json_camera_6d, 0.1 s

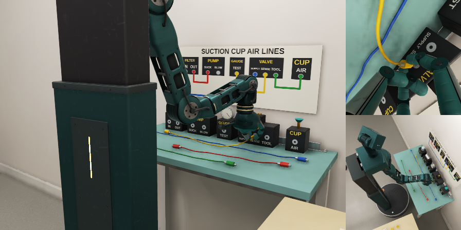R 306 91 1222, 33 62 71, 37 -78 51, 24, tips 0 30 107, 13 7 150, -14 8 151. Base. Camera 376, 0 -98 -20
{"arm": {"position": [0.306, 0.091, 1.222], "rotation": [-0.867, -0.095, 0.488, 0.372, -0.775, 0.510], "gripper": 0.024, "thumb": [0.000, 0.030, 0.107], "index": [0.013, 0.007, 0.150], "middle": [-0.014, 0.008, 0.151]}, "base": [0.000, 0.000, 0.000]}

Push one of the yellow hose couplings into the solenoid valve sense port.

{"arm": {"position": [0.316, 0.088, 1.236], "rotation": [-0.867, -0.094, 0.489, 0.371, -0.776, 0.510], "gripper": 0.009, "thumb": [0.000, 0.029, 0.106], "index": [0.004, 0.002, 0.145], "middle": [-0.005, 0.002, 0.145]}, "base": [0.000, 0.000, 0.000]}
